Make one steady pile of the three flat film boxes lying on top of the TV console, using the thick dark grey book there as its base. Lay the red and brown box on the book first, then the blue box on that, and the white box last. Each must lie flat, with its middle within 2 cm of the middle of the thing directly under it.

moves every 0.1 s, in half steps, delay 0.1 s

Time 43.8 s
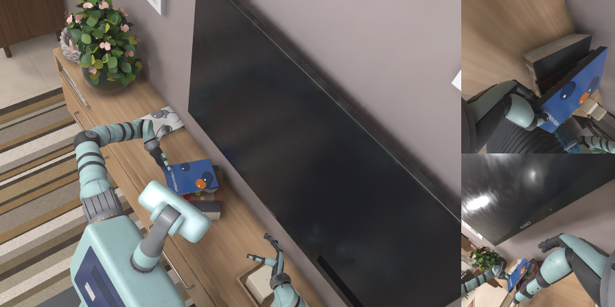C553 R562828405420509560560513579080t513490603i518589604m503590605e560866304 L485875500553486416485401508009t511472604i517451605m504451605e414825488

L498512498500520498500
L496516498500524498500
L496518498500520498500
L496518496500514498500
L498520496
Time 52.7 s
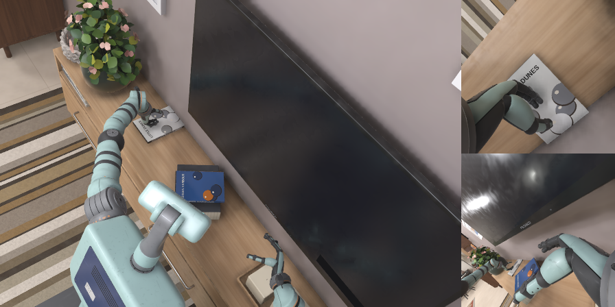C553 R562828405420509560560513579080t513490603i518589604m503590605e560866304 L464888580566551555539414534032t512483604i518439605m504438605e433826493

L500524496
L497520494
L486516484m500495501
L471512471m500491502
L456512459i500499500m499488502
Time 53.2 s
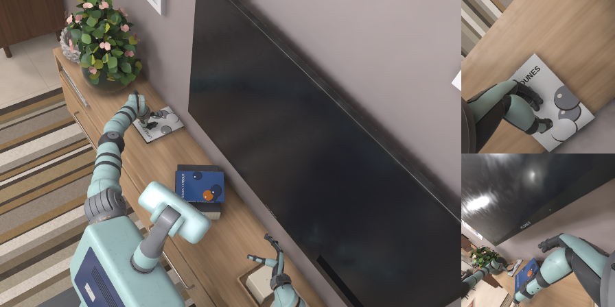C553 R563828405420509560560513579080t513490603i518589604m503590605e560866304 L462892578566552555539414534027t512483604i517440605m504447603e433829492

L447510450m499487503
L444510445i500498500m499485503
L446510445m500483502
L446510447m500482502
L444512445i501498500m500481502
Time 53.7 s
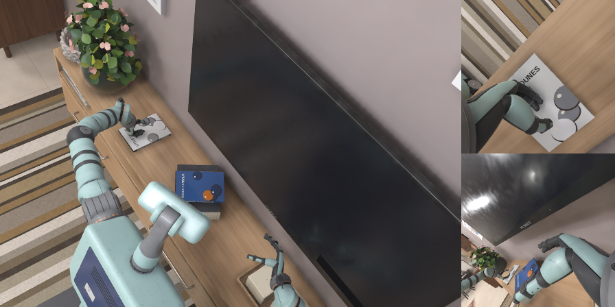C553 R562828405420509560560513579080t513490603i518589604m503590605e560866304 L448892565565552555539414534029t512483604i517439605m503445604e409817487

L444512445m500480502
L446512447500500500500m500479502
L455514457m499478502
L464510466m499478502
L476496477m499477502e508458497
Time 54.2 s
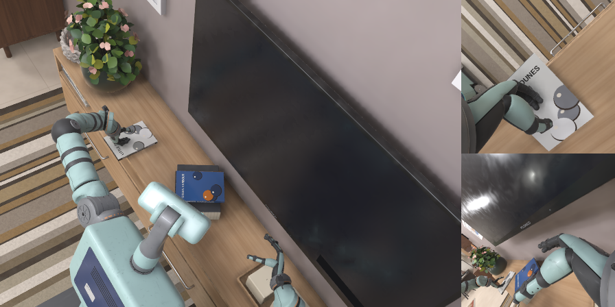C553 R562828405420509560560513579080t513490603i518589604m503590605e560866304 L435891553565552556539414534030t512483604i518438605m504444604e401803482

L487480490i499501500m499477502e518454500
L487482486502504496500m500481501e503466490
L471488475505506493500m500490500
L455490467507506491500m500498500
L438492459511508489500m500501500
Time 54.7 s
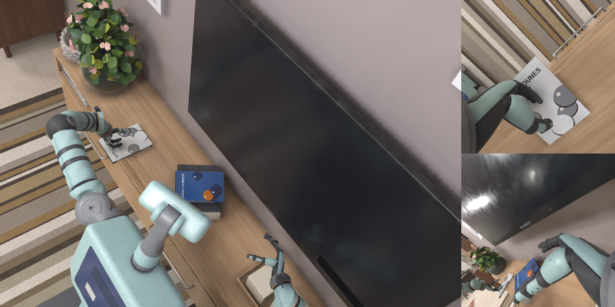C553 R562828405420509560560513579080t513490603i518589604m503590605e560867304 L429887548568549555537413532041t512483604i517438605m503422606e399795479

L425498451512510485500m500513499
L425506449512512483500m501515499
L433514454514512481500m501513499
L453528468517510478500
L472542483517510474500m500503500
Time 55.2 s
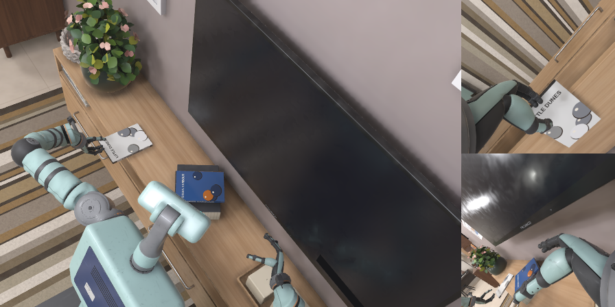C553 R562828405420509560560513579080t513490603i518589604m503590605e560866304 L411888536579531553525405517033t512483604i517438605m504437605e376805460

L487554492517510472500
L494558495517510472500
L498546498515508478500
L500532498510506485500
L500518498505502493500
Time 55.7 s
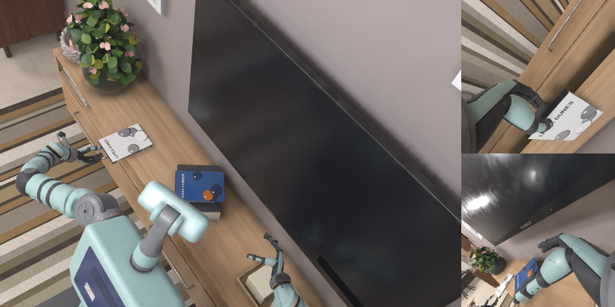C553 R562828405420509560560513579080t513490603i518589604m503590605e560866304 L408900534588503548502400502032t512483604i517438605m504438605e375834451

L498506498502500498500
hold
L498500500
L500500502
L509500507
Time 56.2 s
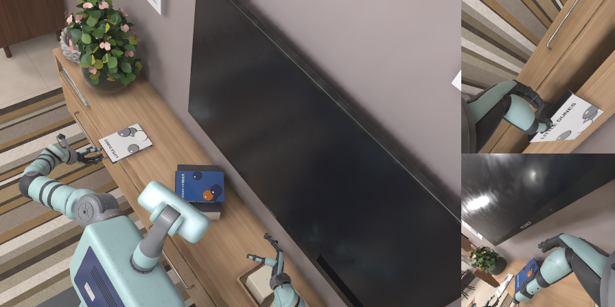C553 R562828405420509560560513579080t513490603i518589604m503590605e560866304 L409901534588500547500400500032t512483604i517438605m504438605e376838451

L519502512
L530502522
L537500526t500498500i500502500m500503500
L535500526t500496500i500504500m500505500
L526500519i500504500m500505500
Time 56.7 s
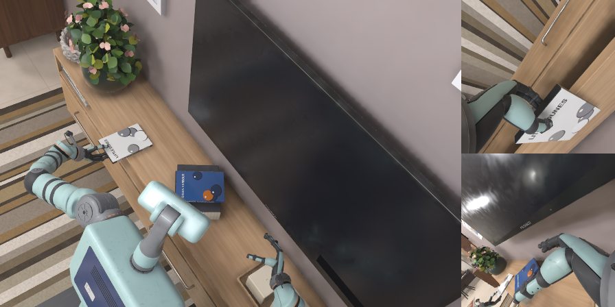C553 R562828405420509560560513579080t513490603i518589604m503590605e560866304 L416901540588500547500400500030t513482604i517439605m504440605e379839455

L513500510t500496500i500504500m500505500
L504500502t500496500i500504500m500505500
Lt500496500i500504500m500505500
Lt500496500i500504500m500505500
Lt500496500i500504500m500506500
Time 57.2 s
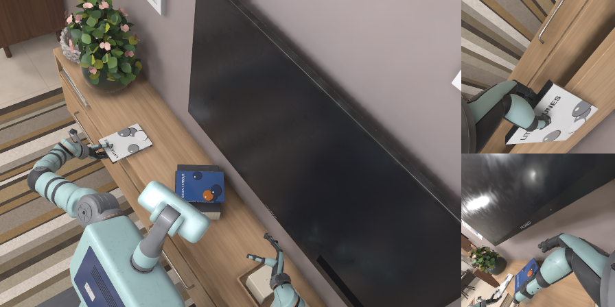C553 R562828405420509560560513579080t513490603i518589604m503590605e560866304 L419901542588500547500400500018t513477604i517446605m504448606e381840457

Lt500501500i500504500m500506500
Li500504500m500506500
Li500505500m500501499
Li500505500
Li500505500
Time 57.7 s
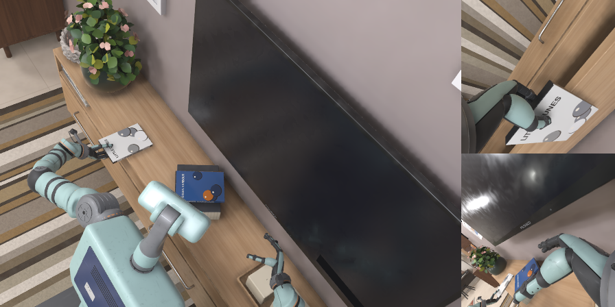C553 R562828405420509560560513579080t513490603i518589604m503590605e560866304 L419901542588500547500400500013t513478605i517452605m504453606e381840457

L500496498
L505484494500500498500t501491498i500505498m500503499
L511466491502500496500t502482495i500509496m500505498
L516444486505500494500t502477492i499513493m500507497
L520428482505500493500
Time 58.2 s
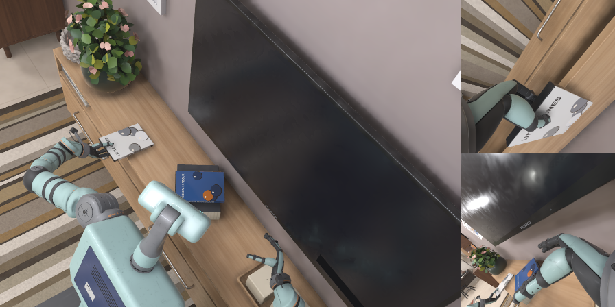C553 R562828405420509560560513579080t513490603i518589604m503590605e560866304 L421894540588498548498400499009t513476604i518454605m504454605e377835454

L524422481505502491500t502478492i499513494m500507497
L529424479505502491500
L535434474505504491500e480456486
L540446468505508493500
L549460461503512494500
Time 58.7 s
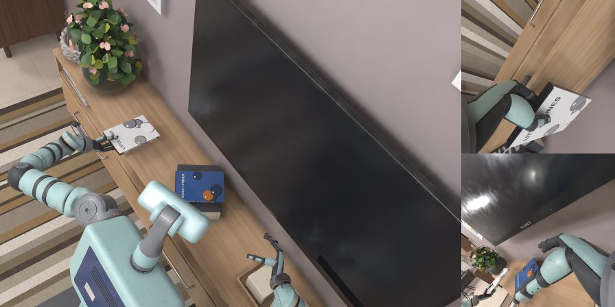C553 R562828405420509560560513579080t513490603i518589604m503590605e560867304 L430875534589490545491401496009t513476604i518454605m503454605e370823449

L557472456503516494500
L566484451502520496500
L573494446500522498500
L577500442500522498500
L577502440500524500500
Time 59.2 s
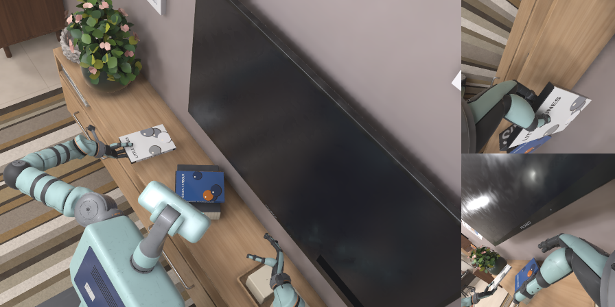C553 R562828405420509560560513579080t513490603i518589604m503590605e560866304 L449870519595487528488401497009t513476604i518454605m503454605e370820449

L577502442500524500500
L579502443500524498500
L579502443500524500500
L577502442500524500500
L577502442500524500500
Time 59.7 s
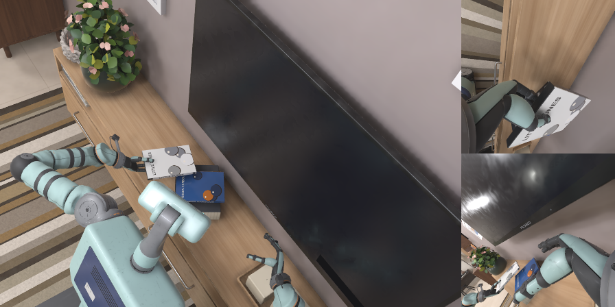C553 R562828405420509560560513579080t513490603i518589604m503590605e560866304 L471871502599487507487401500009t513476604i518454605m503454605e374819457

L575502444502522500500e534488552
L560502454500518500500
L542500469500514500500
L522500482
hold
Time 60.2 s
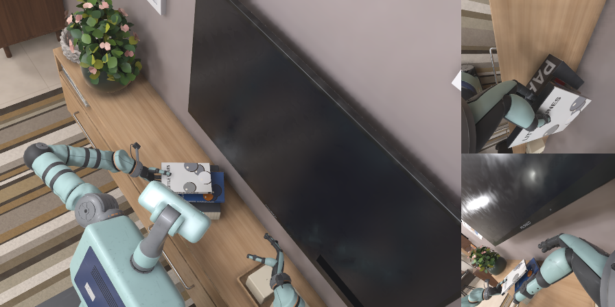C553 R562828405420509560560513579080t513490603i518589604m503590605e560866304 L485871492599488492488401501009t513476604i518454605m503454605e381818466

hold
L498500500
hold
L498500500500500498500
L500504498
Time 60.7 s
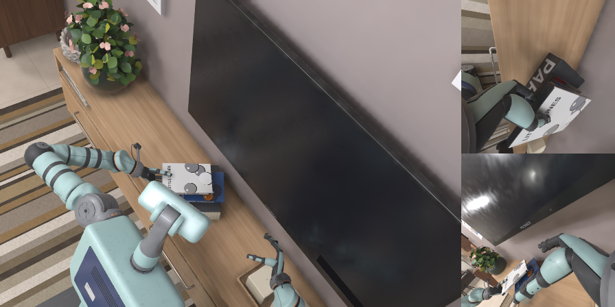C553 R562828405420509560560513579080t513490603i518589604m503590605e560866304 L485871491599487492487401501009t513476604i518454605m503454605e381818466

L500510498500502498500t501478492m501508496
L500518500502504498500
L500526500502506496500
L500528500
L500524500500502498500
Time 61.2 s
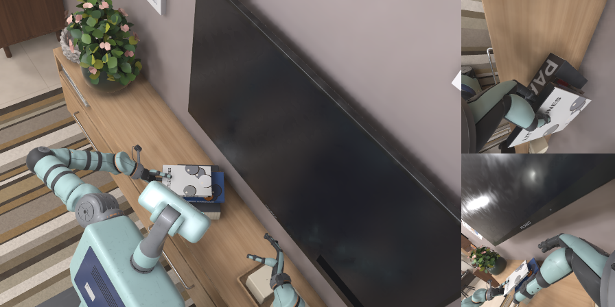C553 R562828405420509560560513579080t513490603i518589604m503590605e560866304 L485876491598486489486401501009t513476604i518454605m503454604e381823465

L498518498t500489497i499507498m500504499
L500508498t500499500i500501500m500501500
Lt500501500i500499500m500499500
Lt500501500i500498500m500498500
Lt500501499i500498499m500497499
